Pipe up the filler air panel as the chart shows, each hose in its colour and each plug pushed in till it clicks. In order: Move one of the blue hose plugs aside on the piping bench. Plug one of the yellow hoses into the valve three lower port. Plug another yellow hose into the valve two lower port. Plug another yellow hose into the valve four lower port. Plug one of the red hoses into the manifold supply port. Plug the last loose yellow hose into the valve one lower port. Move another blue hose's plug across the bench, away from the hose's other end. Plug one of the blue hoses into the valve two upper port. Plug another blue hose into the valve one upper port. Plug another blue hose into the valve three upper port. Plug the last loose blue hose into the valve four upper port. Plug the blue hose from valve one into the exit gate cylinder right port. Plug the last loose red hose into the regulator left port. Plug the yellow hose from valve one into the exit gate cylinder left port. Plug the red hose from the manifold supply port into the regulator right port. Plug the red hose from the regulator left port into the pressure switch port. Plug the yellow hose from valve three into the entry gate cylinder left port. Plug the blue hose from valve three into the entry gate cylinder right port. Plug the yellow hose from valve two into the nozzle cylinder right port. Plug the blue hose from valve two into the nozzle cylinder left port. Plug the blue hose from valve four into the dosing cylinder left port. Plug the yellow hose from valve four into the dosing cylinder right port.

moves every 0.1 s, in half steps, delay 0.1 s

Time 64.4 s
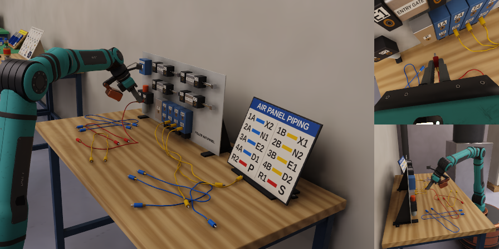C519 R452614669550583524544499410012

R542568527502476501500
R539576525502490501500
R531566519
R524550514
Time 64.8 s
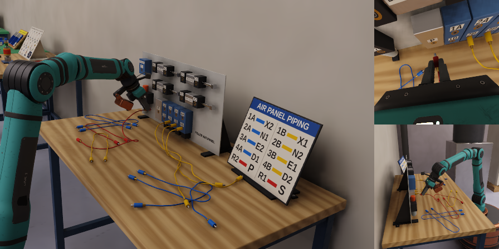C519 R460627674545584531557500418012

R513526506
R504508501500500500500
hold
hold
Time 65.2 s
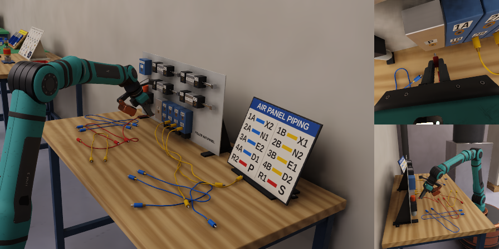C519 R462632676545584531557500418012

hold
hold
hold
hold
